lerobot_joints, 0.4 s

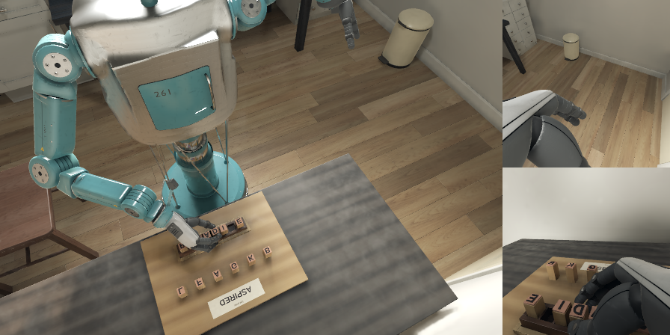R joints 27 34 -45 108 31 -40 67, 486 -50 856, 3 72 -70, 100 -2 3, 19, tips 15 30 125, 24 64 126, 6 65 126. L joints 46 124 -6 143 105 -103 -172, 276 447 1194, 64 17 -75, 64 -66 40, 96, tips 15 12 123, 21 -106 124, 4 -106 125. Torso joints 309. Base. Camera 780 -60 1675, -47 21 -86, 41 91 0
{"right_j1.pos": 27.1, "right_j2.pos": 33.8, "right_j3.pos": -45.1, "right_j4.pos": 107.7, "right_j5.pos": 30.7, "right_j6.pos": -39.5, "right_j7.pos": 66.7, "right_grip.pos": 20, "right_thumb_x.pos": 14.9, "right_thumb_y.pos": 30.3, "right_thumb_z.pos": 124.6, "right_index_x.pos": 23.9, "right_index_y.pos": 64.0, "right_index_z.pos": 125.7, "right_middle_x.pos": 6.5, "right_middle_y.pos": 64.7, "right_middle_z.pos": 125.6, "left_j1.pos": 46.4, "left_j2.pos": 124.5, "left_j3.pos": -6.3, "left_j4.pos": 142.9, "left_j5.pos": 104.6, "left_j6.pos": -102.8, "left_j7.pos": -172.4, "left_grip.pos": 100, "left_thumb_x.pos": 15.1, "left_thumb_y.pos": 11.9, "left_thumb_z.pos": 123.1, "left_index_x.pos": 21.2, "left_index_y.pos": -105.6, "left_index_z.pos": 124.3, "left_middle_x.pos": 4.0, "left_middle_y.pos": -106.2, "left_middle_z.pos": 125.3, "t1.pos": 309.4, "forward.pos": 0.0, "left.pos": 0.0, "turn_left.pos": 0.0}

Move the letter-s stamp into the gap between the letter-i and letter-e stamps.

{"right_j1.pos": 27.9, "right_j2.pos": 34.7, "right_j3.pos": -44.5, "right_j4.pos": 109.7, "right_j5.pos": 31.7, "right_j6.pos": -41.7, "right_j7.pos": 67.3, "right_grip.pos": 33, "right_thumb_x.pos": 14.9, "right_thumb_y.pos": 23.2, "right_thumb_z.pos": 124.6, "right_index_x.pos": 23.9, "right_index_y.pos": 70.5, "right_index_z.pos": 125.7, "right_middle_x.pos": 6.5, "right_middle_y.pos": 70.6, "right_middle_z.pos": 125.6, "left_j1.pos": 46.4, "left_j2.pos": 124.5, "left_j3.pos": -6.2, "left_j4.pos": 142.9, "left_j5.pos": 104.6, "left_j6.pos": -102.8, "left_j7.pos": -172.4, "left_grip.pos": 100, "left_thumb_x.pos": 15.1, "left_thumb_y.pos": 11.9, "left_thumb_z.pos": 123.1, "left_index_x.pos": 21.2, "left_index_y.pos": -105.6, "left_index_z.pos": 124.3, "left_middle_x.pos": 4.0, "left_middle_y.pos": -106.1, "left_middle_z.pos": 125.3, "t1.pos": 309.5, "forward.pos": 0.0, "left.pos": 0.0, "turn_left.pos": 0.0}
